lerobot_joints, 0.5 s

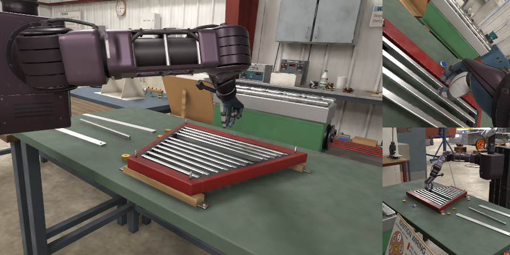R joints 99 27 -109 82 71 -49 52, 625 -59 110, 0 0 -100, 97 25 0, 16, tips 13 25 104, 20 53 105, 6 53 105, -8 35 52, -18 32 47. Torso joints 653. Base. Camera -37 -659 335, 62 74 -27, 78 -63 7
{"j1.pos": 98.5, "j2.pos": 27.3, "j3.pos": -109.2, "j4.pos": 82.1, "j5.pos": 70.8, "j6.pos": -49.1, "j7.pos": 51.6, "grip.pos": 19, "thumb_x.pos": 13.1, "thumb_y.pos": 24.9, "thumb_z.pos": 104.4, "index_x.pos": 20.4, "index_y.pos": 53.2, "index_z.pos": 105.2, "middle_x.pos": 5.7, "middle_y.pos": 53.0, "middle_z.pos": 105.4, "ring_x.pos": -8.1, "ring_y.pos": 35.0, "ring_z.pos": 52.4, "little_x.pos": -17.9, "little_y.pos": 32.5, "little_z.pos": 47.5, "t1.pos": 652.7, "forward.pos": 0.0, "left.pos": 0.0, "turn_left.pos": 0.0}

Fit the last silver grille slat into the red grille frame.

{"j1.pos": 98.9, "j2.pos": 27.2, "j3.pos": -108.9, "j4.pos": 81.8, "j5.pos": 71.5, "j6.pos": -49.4, "j7.pos": 51.0, "grip.pos": 19, "thumb_x.pos": 12.2, "thumb_y.pos": 25.8, "thumb_z.pos": 105.0, "index_x.pos": 20.3, "index_y.pos": 53.3, "index_z.pos": 105.2, "middle_x.pos": 5.8, "middle_y.pos": 52.9, "middle_z.pos": 105.4, "ring_x.pos": -8.1, "ring_y.pos": 34.5, "ring_z.pos": 54.7, "little_x.pos": -17.8, "little_y.pos": 32.7, "little_z.pos": 50.0, "t1.pos": 652.7, "forward.pos": 0.1, "left.pos": 0.0, "turn_left.pos": 0.0}
